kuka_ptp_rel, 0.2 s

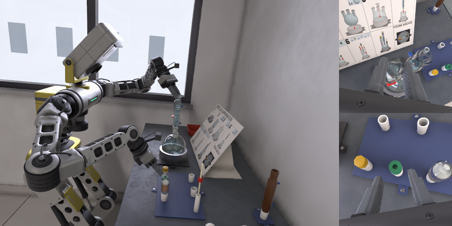R joints 48 65 -52 127 -124 66 33, 456 -207 99, 56 27 -79, 43 -90 0, 40. L joints 91 42 -54 108 -105 89 35, 508 129 335, 61 -31 -73, -45 -89 0, 25. Torso joints 335. Base. Camera 499 -1000 579, -2 96 -29, 99 5 9

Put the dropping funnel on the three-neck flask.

L: PTP_REL {A1 -0.33, A2 0.12, A3 -0.23, A4 0.49, A5 -0.54, A6 -0.07, A7 0.73}
L: GRIP(0.2)
